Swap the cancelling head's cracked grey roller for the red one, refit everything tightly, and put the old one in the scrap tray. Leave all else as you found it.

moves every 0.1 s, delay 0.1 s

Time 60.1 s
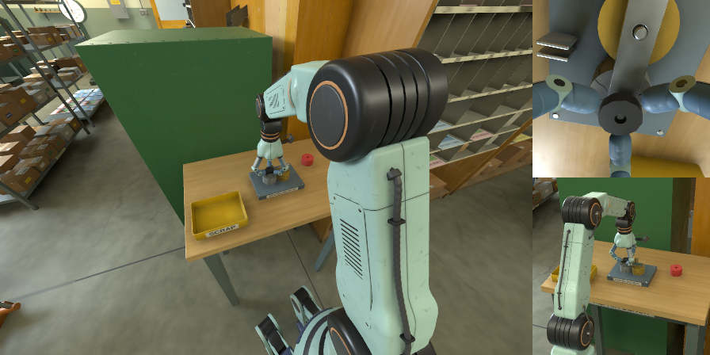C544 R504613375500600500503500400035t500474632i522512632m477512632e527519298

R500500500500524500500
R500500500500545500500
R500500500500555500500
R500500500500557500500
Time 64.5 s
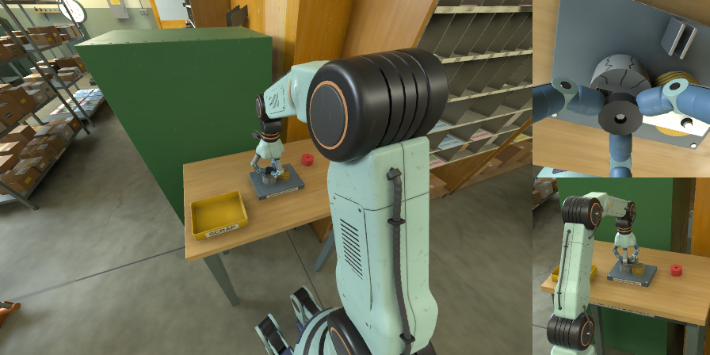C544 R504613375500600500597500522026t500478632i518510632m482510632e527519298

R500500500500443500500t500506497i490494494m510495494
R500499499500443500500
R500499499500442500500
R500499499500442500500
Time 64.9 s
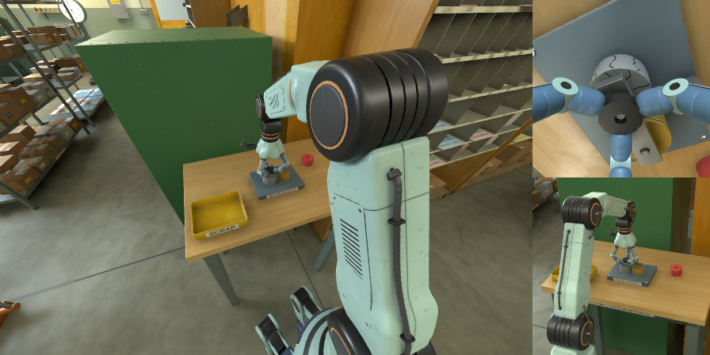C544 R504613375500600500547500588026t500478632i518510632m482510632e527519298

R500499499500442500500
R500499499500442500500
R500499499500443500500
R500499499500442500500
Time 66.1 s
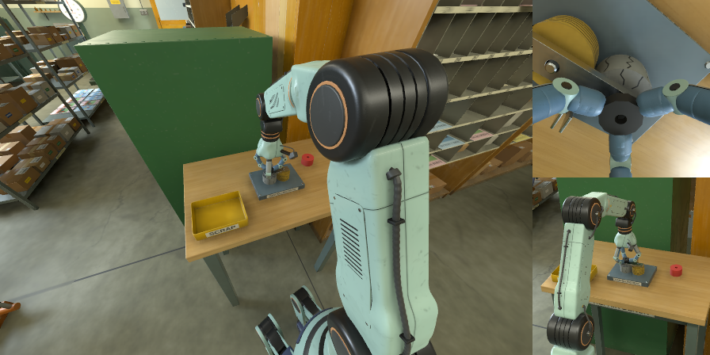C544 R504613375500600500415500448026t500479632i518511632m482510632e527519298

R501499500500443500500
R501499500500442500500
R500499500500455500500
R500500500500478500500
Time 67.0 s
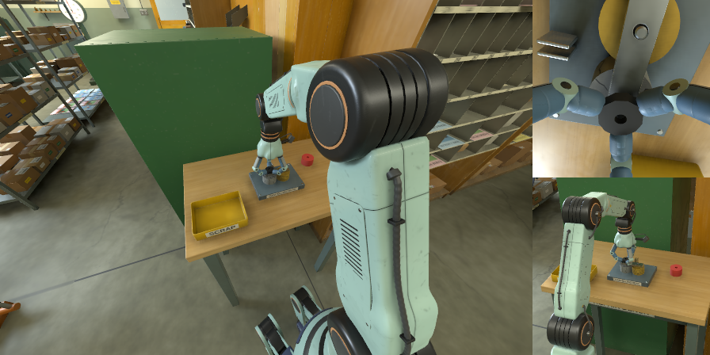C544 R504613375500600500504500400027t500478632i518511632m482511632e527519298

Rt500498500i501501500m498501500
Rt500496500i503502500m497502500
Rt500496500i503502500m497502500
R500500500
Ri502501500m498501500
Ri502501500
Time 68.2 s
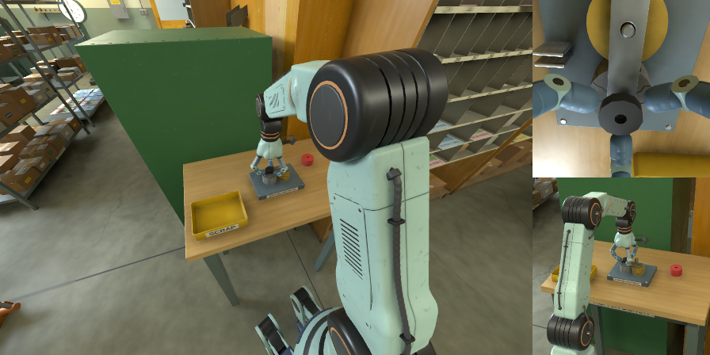C544 R504613375500600500480500402037t500473632i523513633m477513632e527519298

R500500500500558500500
R500500500500557500500
R500500500500557500500
R500500500500558500500
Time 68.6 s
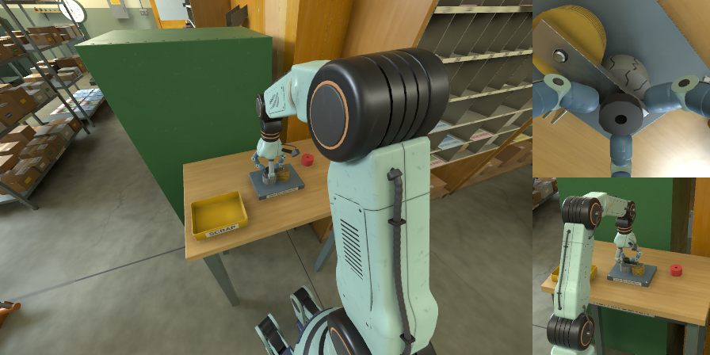C544 R504613375500600500413500451037t500473632i523513633m477513632e527519298

R500500500500557500500
R500500500500557500500
R500500500499557500500
R500500500499557500500
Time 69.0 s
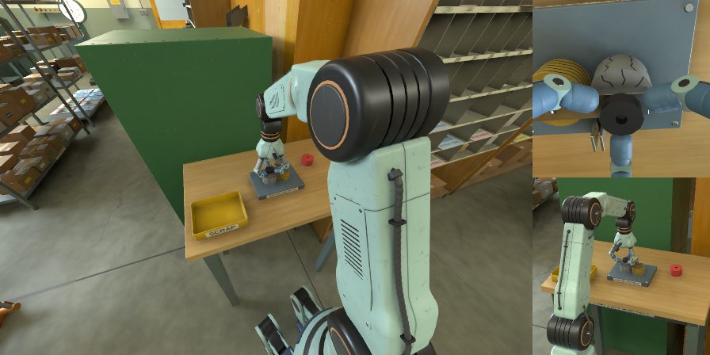C544 R504613375500600500406500535037t500473632i523513633m477513632e527519298

R500500500500558500500
R500500500500558500500
R500500500500558500500
R500500500500557500500
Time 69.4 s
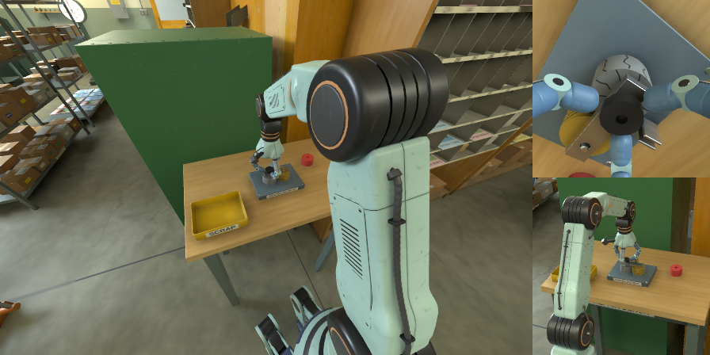C544 R504613375500600500467500594037t500473632i523513633m477513632e527519298

R500500500500558500500
R500500500500558500500
R500500500500558500500
R500500500500557500500
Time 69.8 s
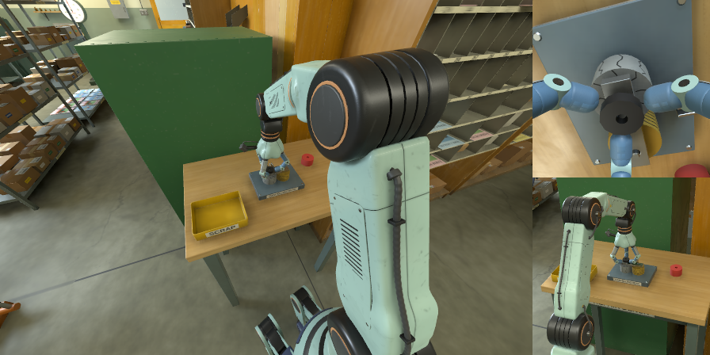C544 R504613375500600500550500587037t500473632i523513633m477513632e527519298

R500500500500557500500
R500500500500558500500
R500500500500558500500
R500500500500558500500
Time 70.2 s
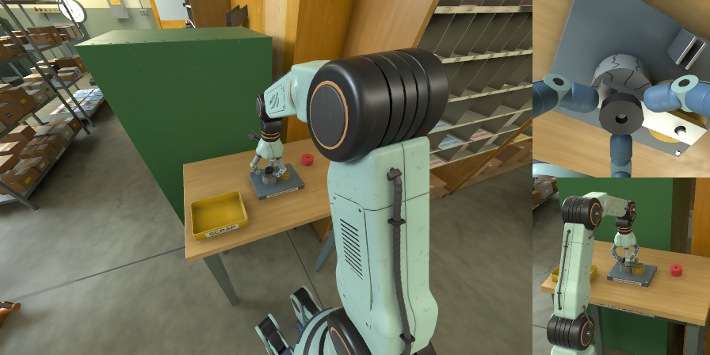C544 R504613375500600500598500519037t500473632i523513633m477513632e527519298

R500500500500544500500
R500500500500521500500
hold
hold
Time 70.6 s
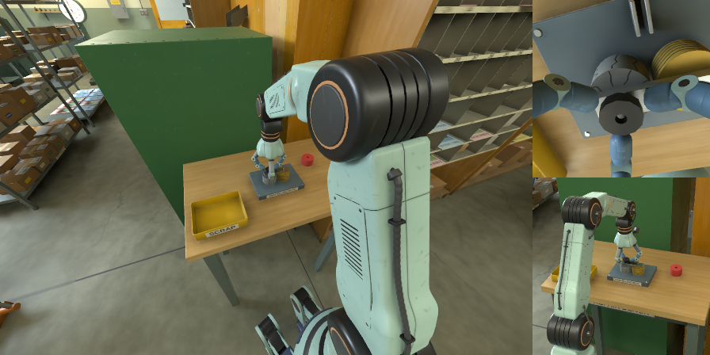C544 R504613375500600500591500458037t500473632i523513633m477513632e527519298

Rt500505500i496497500m504498500
hold
Ri496498500m504498500
Rt500503500i495498500m504498500
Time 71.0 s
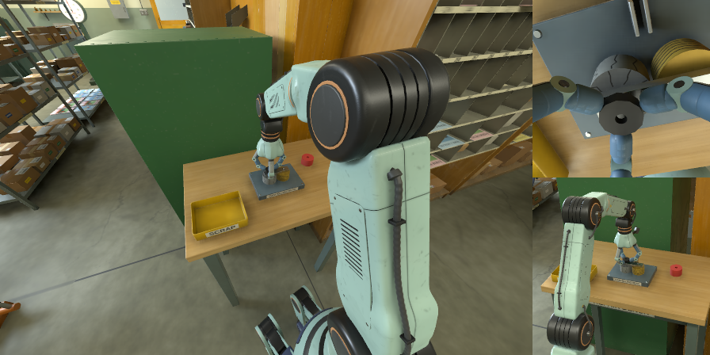C544 R504613375500600500591500458029t500478632i519511633m481511633e527519298

Rt500498500i499500500m501500500
Rt500501499i496497497m504498498
Rt500504497i492495494m508495495
R500500500t500507496i489494493m511494493
R500499500500496500500
R500499500500476500500m509495494
R500499500500455500500
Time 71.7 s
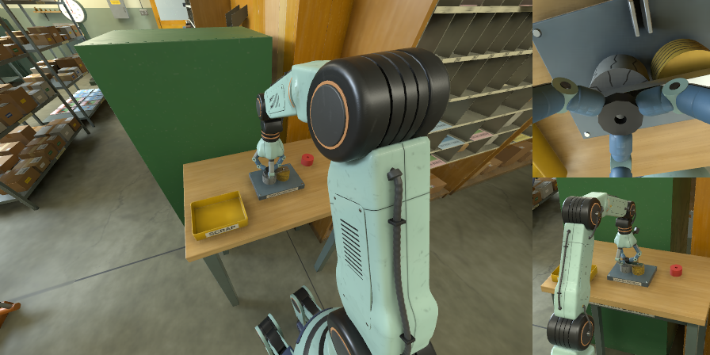C544 R504613375500600500593500464026t500478631i518510632m482510632e527519298

R500499500500445500500
R500499500500442500500
R500499500501442500500
R500499499501443500500
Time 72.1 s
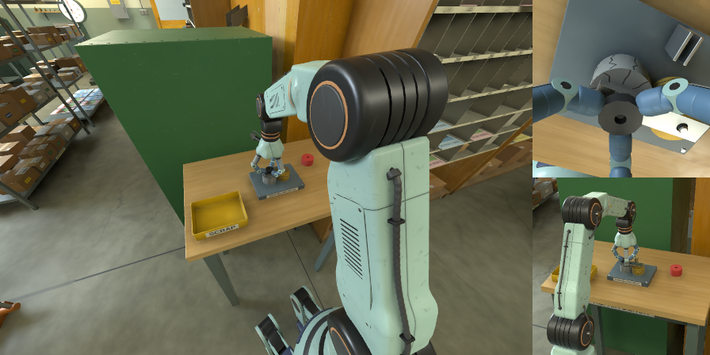C544 R504613375500600499594500533026t500478631i518510632m482510632e527519298

R500499499500442500500
R500499499500442500500
R500499499500442500500
R500499499500442500500
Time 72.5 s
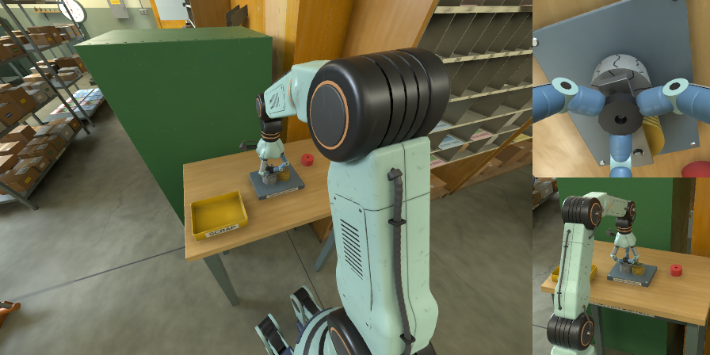C544 R504613375500600500536500593026t500478631i518510632m482510632e527519298

R500499499500443500500
R500499499500442500500
R500499499500442500500
R500499499500443500500
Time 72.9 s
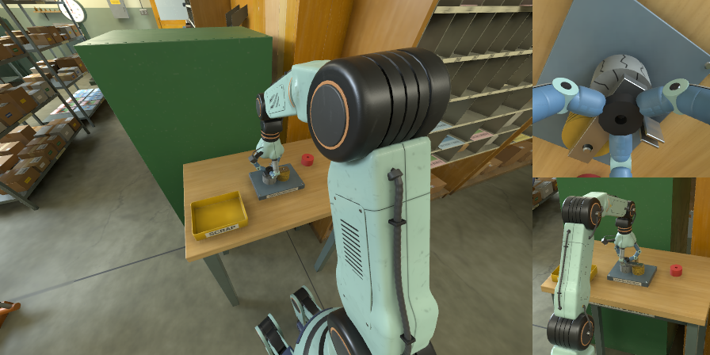C544 R504613375500600500452500588026t500479631i518511632m482510632e527519298

R501499500500442500500i491494494m510496494
R501499500500443500500
R501499500500442500500
R500499500501442500500
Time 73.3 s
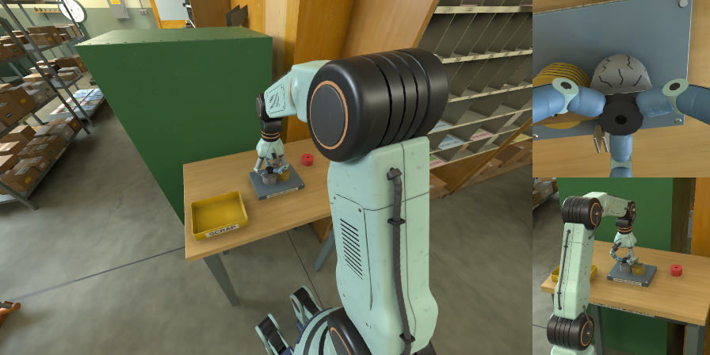C544 R504613375500600499400500510026t500479631i518510632m482510632e527519298

R500499500501443500500
R501499500500442500500
R501499500500442500500
R500499500500442500500
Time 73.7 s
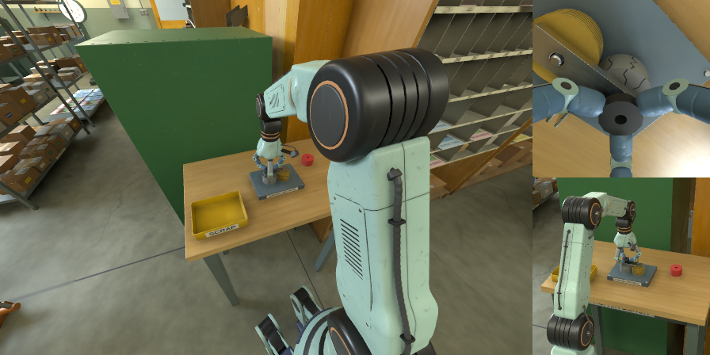C544 R504613375500600499428500431026t500479631i518510632m482510632e527519298

R500499500500442500500
R500499500500446500500
R500499500501467500500
hold
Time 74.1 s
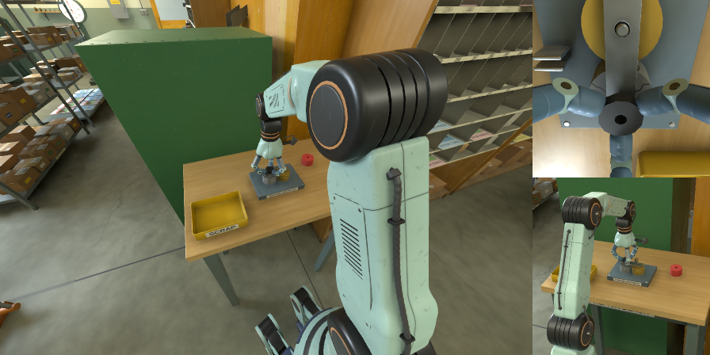C544 R504613375500600499493499400026t500479631i518510632m482510632e527519298

R500499500500498500500
hold
hold
hold
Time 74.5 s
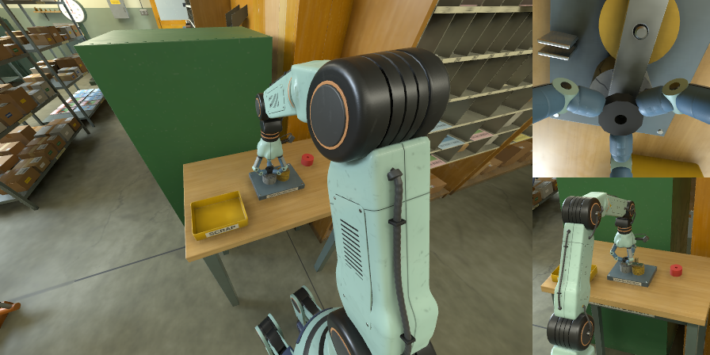C544 R504613375500600500504500400026t500479631i518510632m482510632e527519298

hold
hold
R500498500
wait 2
Rt500504498i493496496m508497496
Rt500501500i497499499m503499499
Rt500499500i501500500m499500500
Rt500497500i503501500m497501500
Rt500496499i503502499m497502499
hold
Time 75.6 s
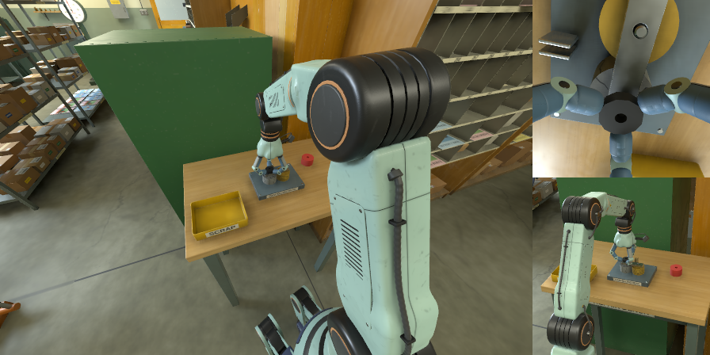C544 R504612375500600500504500400031t500476632i520511633m480511632e527519298

Rt500498500i502502500m498501500
Rt500499501m498501501
R500500500500504500500
R500500500500524500500
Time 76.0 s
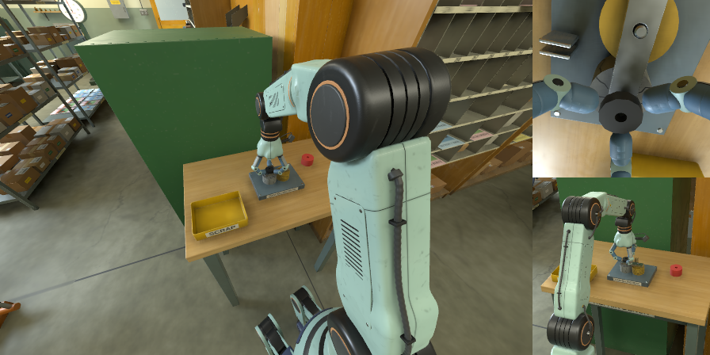C544 R504612375500600500503500400036t500473632i522513632m478513632e527519298

R500500500500545500500i501500500
R500500500500556500500
R500500500500557500500
R500500500500558500500
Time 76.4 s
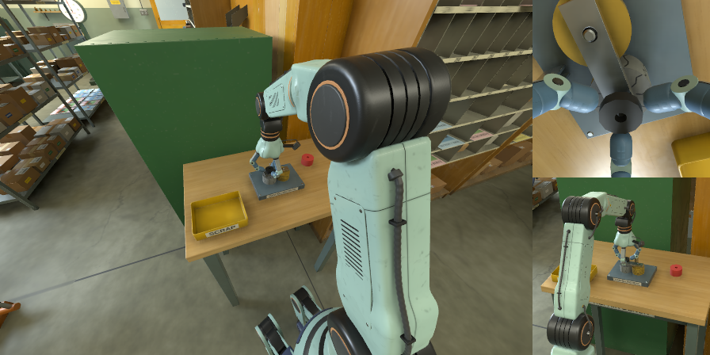C544 R504612375500600500441500420037t500473632i523513632m477513633e527519298

R500500500500558500500
R500500500500558500500
R500500500500558500500
R500500500500558500500
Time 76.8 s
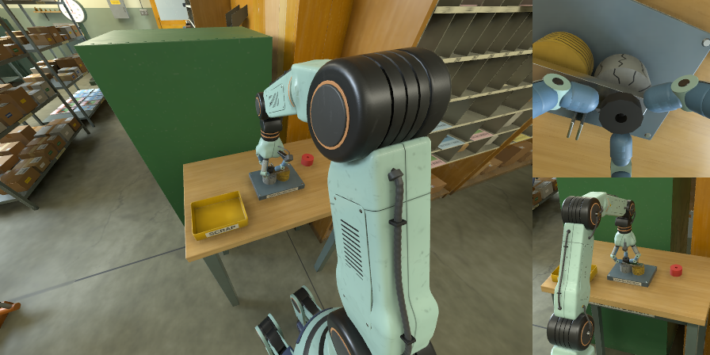C544 R504612375500600500400500493037t500473632i523513632m477513633e527519298

R500500500500558501500
R500500500500557501500
R500500500500557500500
R500500500499558500500
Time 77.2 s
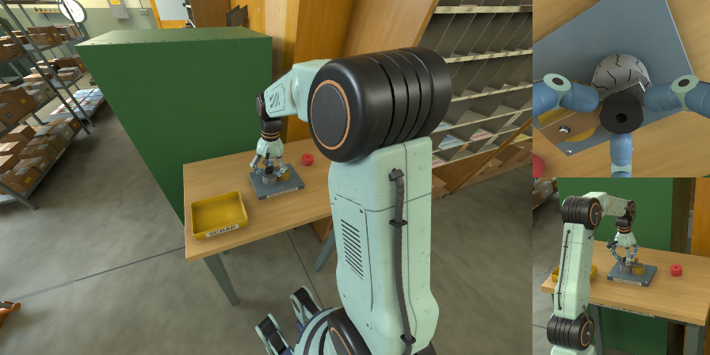C544 R504612375500600500431500572037t500473632i523513632m477513633e527519298

R500500500499557500500
R500500500500558500500
R500500500500558500500
R500500500500558500500
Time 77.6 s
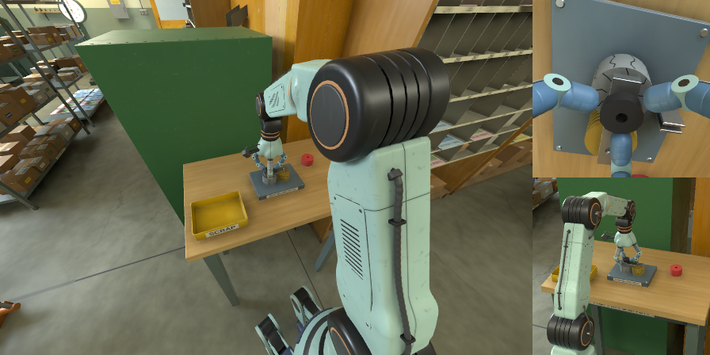C544 R504612375500600500520500598037t500473632i523513632m477513633e527519298

R500500500500558500500
R500500500500557500500
R500500500500557500500
R500500500500558500500
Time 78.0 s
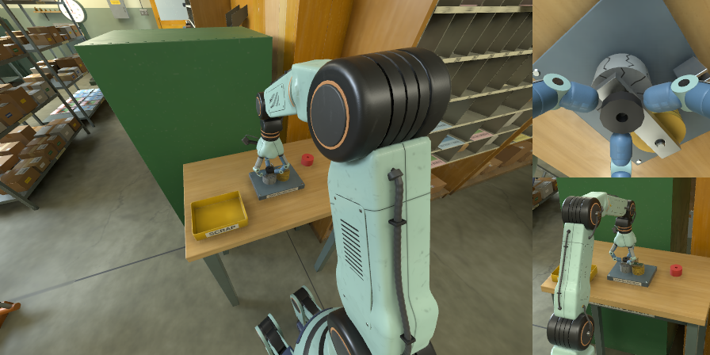C544 R504612375500600500582500557037t500473632i523513632m477513633e527519298

R500500500500557500500
R500500500500558500500
R500500500500553500500
R500500500500533500500
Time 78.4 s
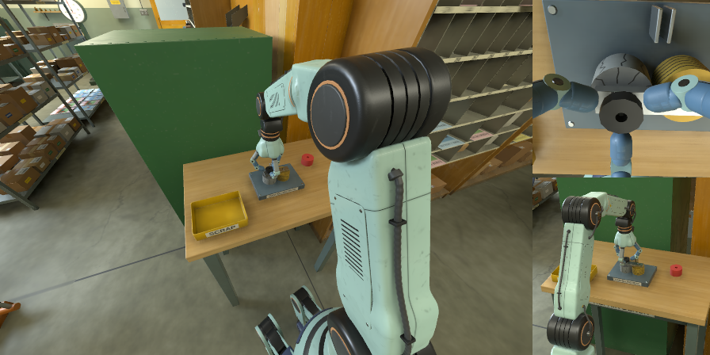C544 R504612375500600500597500475037t500473632i523513632m477513633e527519298

R500500500500513500500
hold
hold
hold
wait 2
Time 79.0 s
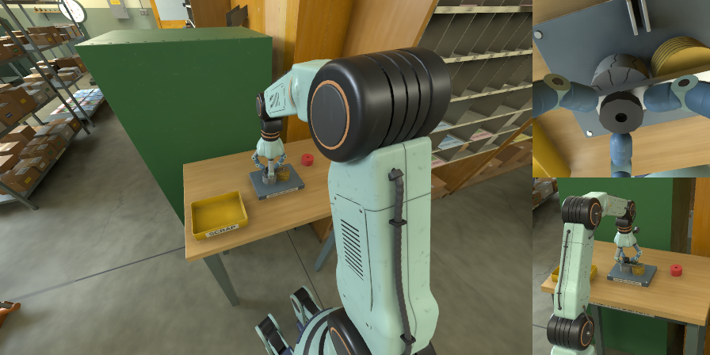C544 R504612375500600500590500456037t500473632i523513632m477513633e527519298

R500501500
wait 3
Rt500505500i496498500m504498500
hold
Ri496498500m504498500
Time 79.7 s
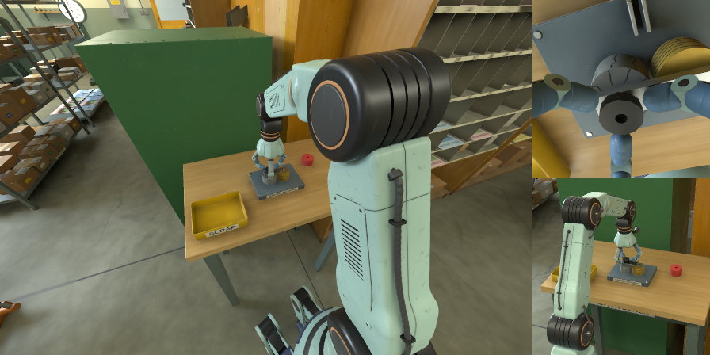C544 R504613375500600500590500456036t500474632i523513632m478513633e527519298

Rt500503500i496498500m504497500
Rt500498500i500500501m502499500
Rt500501499i496498498m504498498
Rt500504497i492496495m508496495
Rt500506497i491495494m509495494
R500500500500487500500t500504498i493496496m507496495
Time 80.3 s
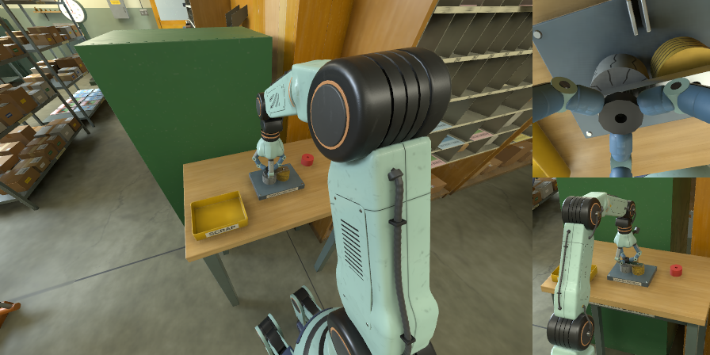C544 R504613375500600500590500456027t500478631i518511632m482510632e527519298

R500499500500464500500
R500499500500448500500
R500500500500443500500t500504498i493496496m508496496
R500499500500442500500t500505497i492495495m509496495
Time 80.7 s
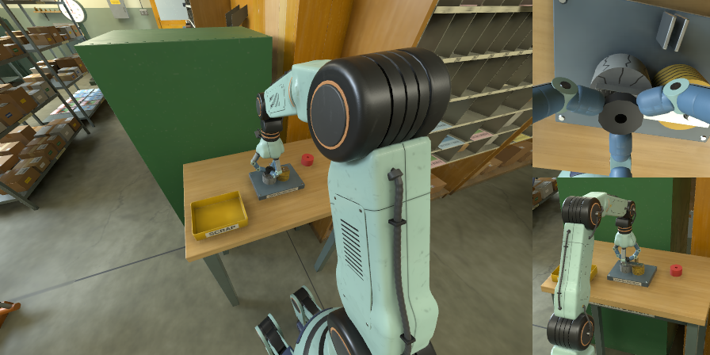C544 R504613375500600500599500511027t500478632i518511632m482510632e527519298

R500499500500442500500t500506497i491495494m510495494
R500500500500442500500
R500499500500442500500
R500499500500443500500
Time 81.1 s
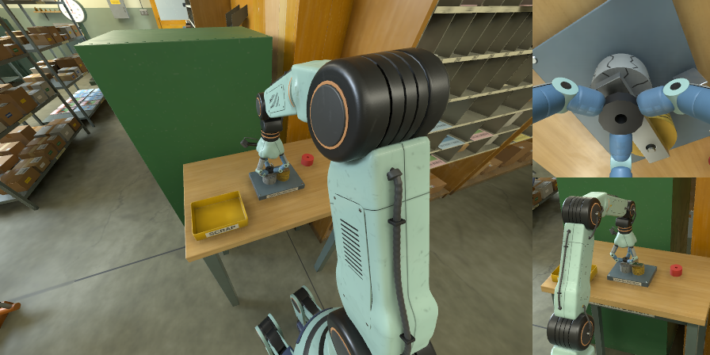C544 R504613375500600500556500583026t500478631i518511632m482510632e527519298

R500499499500442500500
R500499499500442500500
R500499499500442500500
R500499499500442501500
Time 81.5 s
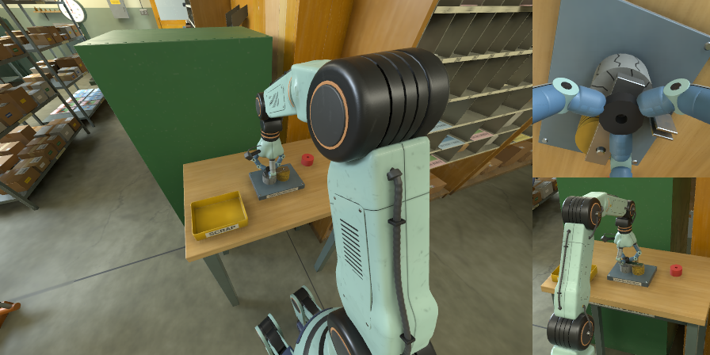C544 R504613375500600500473501596026t500479631i518511632m482510632e527519298

R500499499500442501500
R500499499500443500500
R500499499501442500500
R500499499501442500500
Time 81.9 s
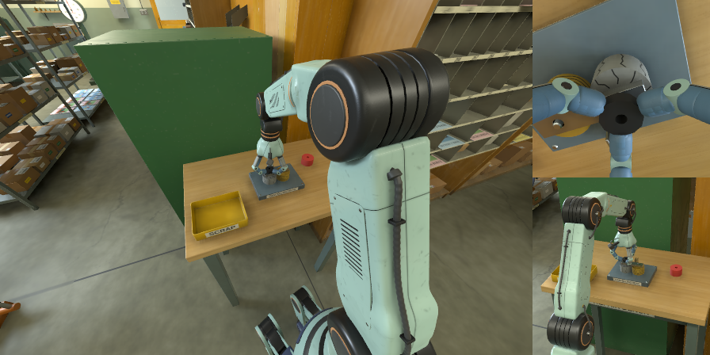C544 R504613375500600499409500542026t500479631i518511632m482510632e527519298

R501499499500442500500
R500499500500442500500
R500499500500442500500
R501499499500443500500
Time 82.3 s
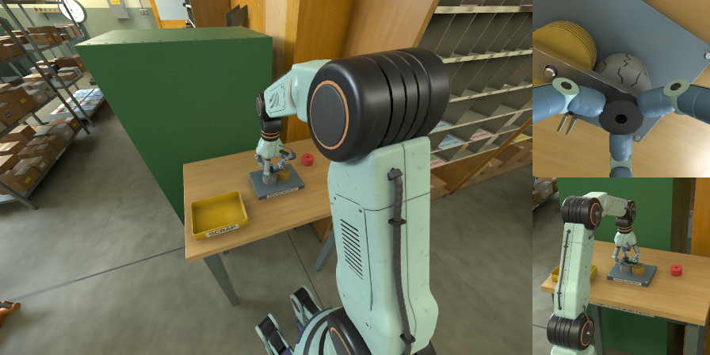C544 R504612375500600500415500447026t500479631i518511632m482510632e527519298

R501499500500443500500
R500499500500442500500
R500499500501442500500
R501499500501455500500
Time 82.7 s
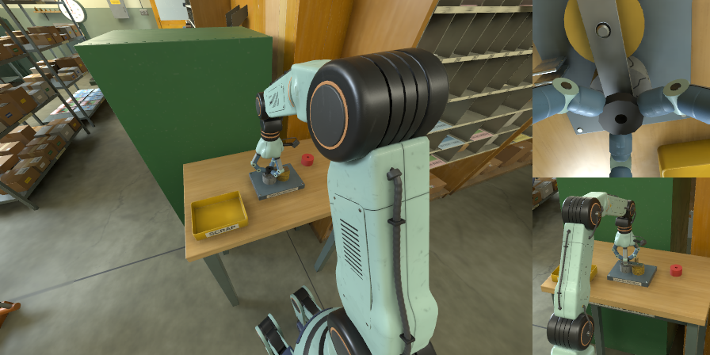C544 R504612375500600499474500403026t500479631i518511632m482510632e527519298

R501499500500478500500
hold
Ri492494495m511496494
hold
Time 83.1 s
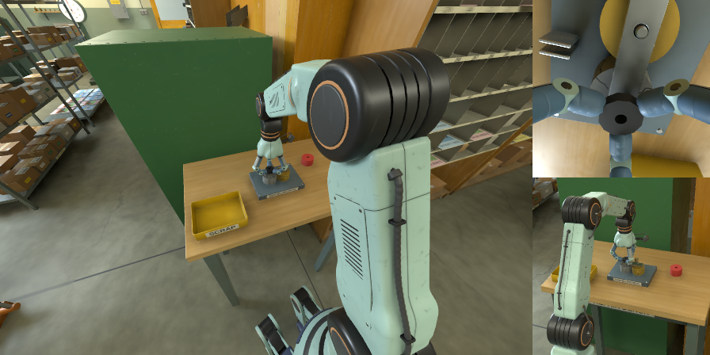C544 R504612375500600500504500400026t500479631i518511632m482510632e527519298

Rt500503498i496497498m506498497
Rt500501500i499500500m500499500
Rt500498500i501501500m498500500
Rt500496500i503502500m496501500
R500500500i503502499m497501499
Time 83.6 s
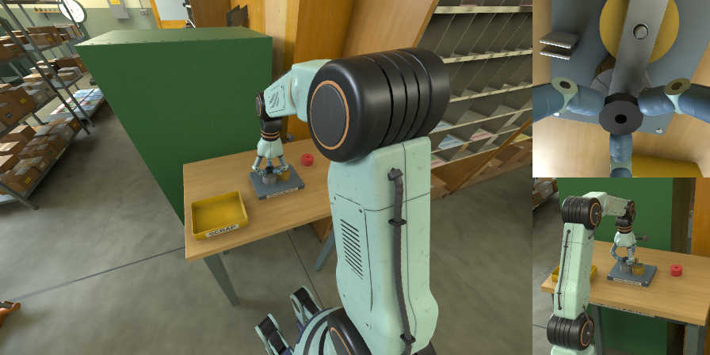C544 R504612375500600500504500400029t500477632i519511632m480511633e527519298

hold
Rt500499500i502501500m498501500
Rt500499501m499501501
R500500500500513500500t500499501m499501501
R500500500500536500500i501500501
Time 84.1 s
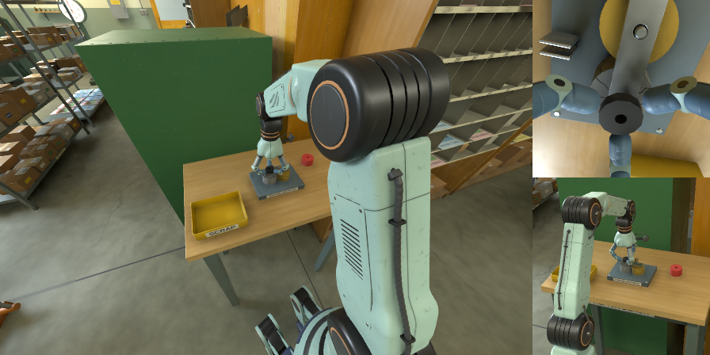C544 R504612375500600500504500400036t500474632i522513632m477512632e527519298

R500500500500552500500m500501500
R500500500500557500500
R500500500500557500500
R500500500500557500500
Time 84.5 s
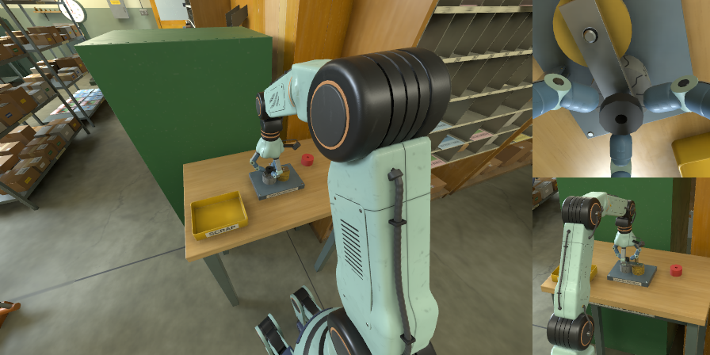C544 R504612375500600500440500420037t500473633i523513633m477513633e527519298

R500500500500558500500
R500500500500558500500
R500500500500558500500
R500500500500558500500
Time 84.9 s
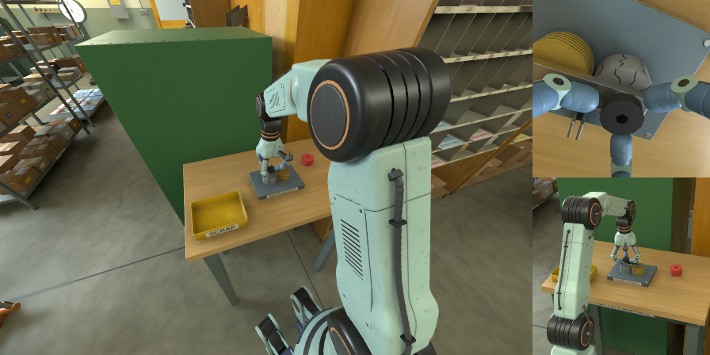C544 R504612375500600500400500493037t500473633i523513633m477513633e527519298

R500500500500557500500
R500500500500557501500
R500500500500558501500
R500500500499558500500
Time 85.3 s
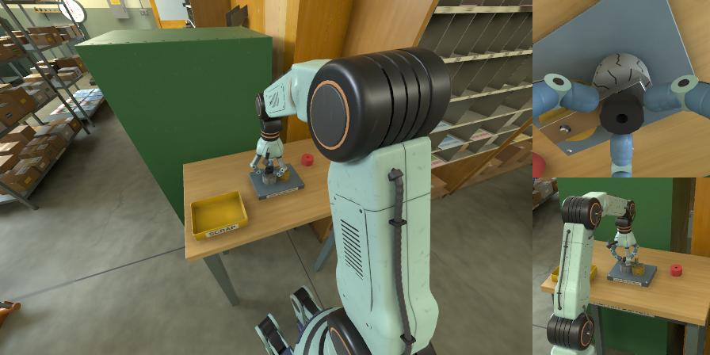C544 R504612375500600500430500572037t500473633i523513633m477513633e527519298

R500500500499557500500
R500500500500557500500
R500500500500558500500
R500500500500558500500
